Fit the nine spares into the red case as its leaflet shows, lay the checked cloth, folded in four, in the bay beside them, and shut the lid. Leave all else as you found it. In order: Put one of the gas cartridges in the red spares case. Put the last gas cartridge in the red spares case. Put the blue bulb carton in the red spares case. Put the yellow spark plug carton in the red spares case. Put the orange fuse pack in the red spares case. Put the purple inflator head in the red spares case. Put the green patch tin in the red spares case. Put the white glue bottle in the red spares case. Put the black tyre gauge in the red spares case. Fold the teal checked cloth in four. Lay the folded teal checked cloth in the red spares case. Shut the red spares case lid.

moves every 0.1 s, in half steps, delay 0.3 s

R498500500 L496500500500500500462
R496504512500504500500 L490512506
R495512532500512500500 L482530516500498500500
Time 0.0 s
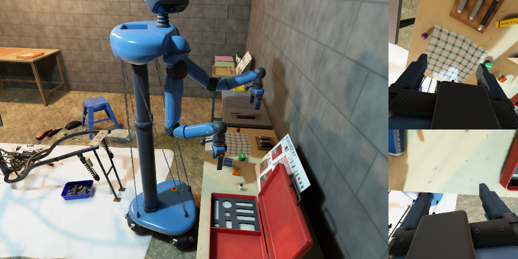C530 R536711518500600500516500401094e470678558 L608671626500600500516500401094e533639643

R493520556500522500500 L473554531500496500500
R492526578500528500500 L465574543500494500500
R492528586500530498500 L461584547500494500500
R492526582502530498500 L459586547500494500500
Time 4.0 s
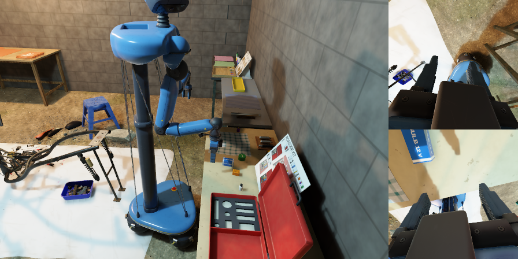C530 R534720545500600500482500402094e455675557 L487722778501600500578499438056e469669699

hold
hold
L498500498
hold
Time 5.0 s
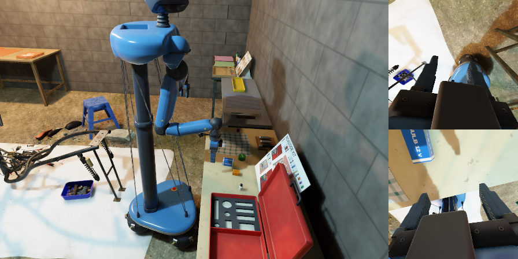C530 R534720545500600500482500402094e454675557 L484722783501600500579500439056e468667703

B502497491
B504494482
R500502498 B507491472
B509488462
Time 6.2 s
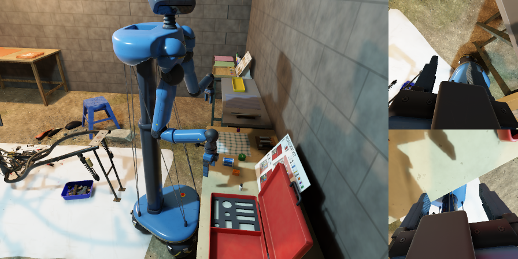C530 R524720510500600500454500411094e452675545 L545723752501600500558500419056e503667683

B518474420
B518474421
B517475423
B516476426
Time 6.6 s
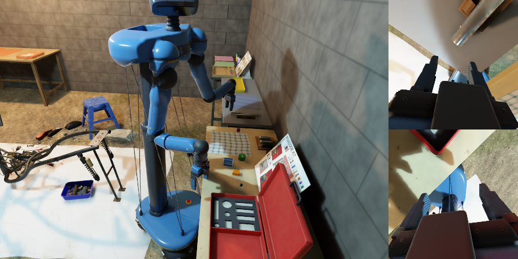C530 R509720484500600500434500425094e447675536 L587722714501600500537500407056e529667658

B515477430
B514478435
B513481441
L504502498500500502500 B512483448
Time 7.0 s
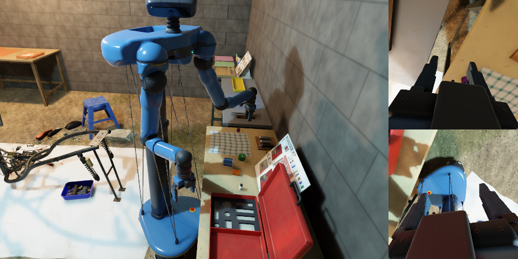C530 R488720464500600500418500442094e440676528 L617723669501600500514500401056e550667627

B511486455
B509489464
B507492473
B505495482
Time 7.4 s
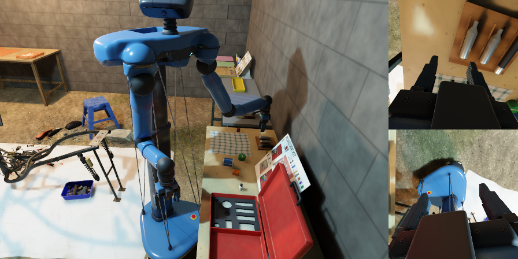C530 R470721451500600500410500457094e434676522 L633723631500600500497500400056e559666600

B502498491
hold
hold
hold
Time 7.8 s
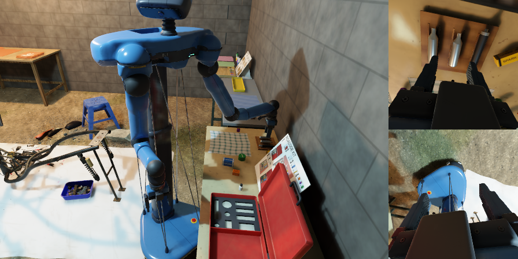C530 R461721447500600500407500464094e430676520 L637722614500600500490500401056e563666587

hold
hold
L500520496500500500486
L502542494
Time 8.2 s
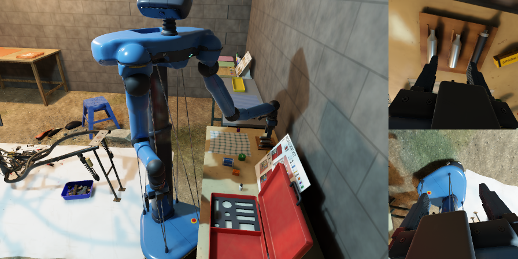C530 R461720448500600499407500464094e430676520 L638723615500600500489500401056e563666586

L504552496
L504550498
L502542498
L500530498
